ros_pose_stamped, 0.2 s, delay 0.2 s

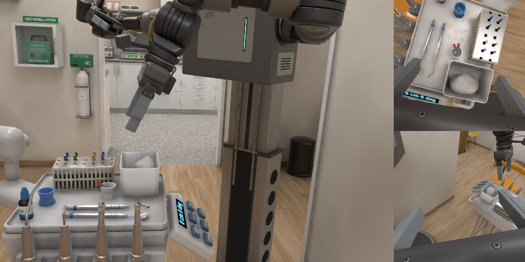R 353 -248 342, 9 93 -35, 95 3 32, 110. L 627 120 176, 32 -28 -90, -65 -76 0, 110. Camera 1110 667 346, -76 -59 -26, -62 78 4
right_pose: {position: {x: 0.3528, y: -0.2479, z: 0.3416}, orientation: {x: -0.501, y: -0.651, z: -0.482, w: 0.304}}
right_gripper: {position: 0.1100}
left_pose: {position: {x: 0.6273, y: 0.1199, z: 0.1756}, orientation: {x: 0.914, y: -0.341, z: 0.204, w: 0.077}}
left_gripper: {position: 0.1096}

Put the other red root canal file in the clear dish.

finished: true
